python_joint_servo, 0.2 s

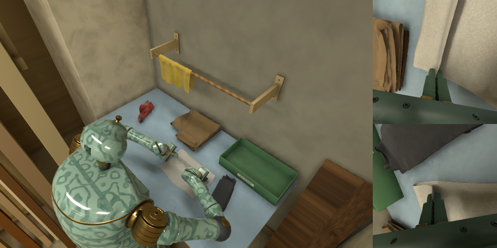R joints 56 32 -79 110 50 -98 17, 498 -117 25, 57 -1 -82, -82 0 -57, 2. L joints 60 37 -85 112 50 -93 17, 497 143 25, 57 1 -82, -82 1 -57, 2. Torso joints 351. Base. Camera -45 -548 1158, 49 52 -70, 71 -70 -2
right.servo_j([0.975, 0.566, -1.378, 1.911, 0.878, -1.703, 0.289])
right.gripper.move(0.002)
left.servo_j([1.052, 0.652, -1.475, 1.946, 0.881, -1.619, 0.296])
left.gripper.move(0.002)
torso.move(0.351)
base.move(0.000, 0.000, 0.000)

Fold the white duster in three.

right.servo_j([0.964, 0.570, -1.382, 1.922, 0.869, -1.708, 0.298])
right.gripper.move(0.000)
left.servo_j([1.041, 0.654, -1.480, 1.955, 0.870, -1.624, 0.306])
left.gripper.move(0.000)
